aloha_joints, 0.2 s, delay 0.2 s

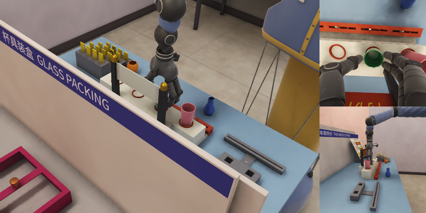R joints 107 29 -118 107 -67 8 62, 728 -115 126, -1 0 -100, -26 97 1, 52, tips 0 -38 176, 15 37 178, -15 36 178. Torso joints 694. Base. Camera 1329 681 942, -45 -61 -65, -83 56 6
[1.861, 0.502, -2.062, 1.875, -1.165, 0.142, 1.080, 0.34, 0.000, -0.038, 0.176, 0.015, 0.037, 0.178, -0.015, 0.036, 0.178, 0.694, 0.000, 0.000, 0.000]

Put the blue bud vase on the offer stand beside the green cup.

[1.895, 0.519, -2.046, 1.960, -1.181, 0.148, 1.143, 0.40, 0.000, -0.041, 0.176, 0.015, 0.039, 0.178, -0.015, 0.040, 0.178, 0.694, 0.000, 0.000, 0.000]
